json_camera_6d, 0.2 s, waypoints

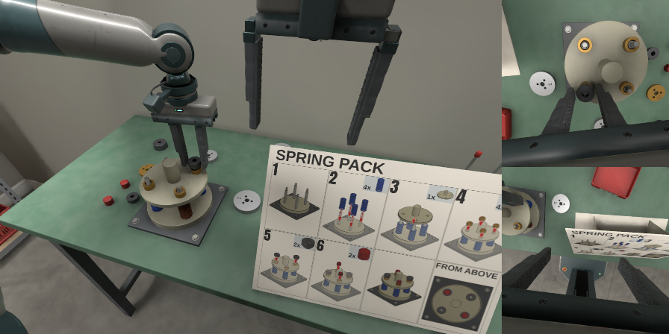R 73 -59 343, 0 75 66, 96 19 -22, 128. L -139 -14 592, 0 75 66, -99 -10 12, 40. Base. Head 17 41. Camera 522, 0 -75 -66
{"right": {"position": [0.073, -0.059, 0.343], "rotation": [0.294, -0.632, 0.717, 0.956, 0.194, -0.221], "gripper": 0.128}, "left": {"position": [-0.139, -0.014, 0.592], "rotation": [-0.157, 0.652, -0.742, -0.988, -0.103, 0.118], "gripper": 0.040}, "base": [0.000, 0.000, 0.000], "head": [0.298, 0.721]}

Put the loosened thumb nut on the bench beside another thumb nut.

{"right": {"position": [0.073, -0.059, 0.343], "rotation": [0.294, -0.632, 0.717, 0.956, 0.194, -0.221], "gripper": 0.128}, "left": {"position": [-0.139, -0.014, 0.592], "rotation": [-0.224, 0.646, -0.730, -0.975, -0.147, 0.169], "gripper": 0.040}, "base": [0.000, 0.000, 0.000], "head": [0.297, 0.720]}
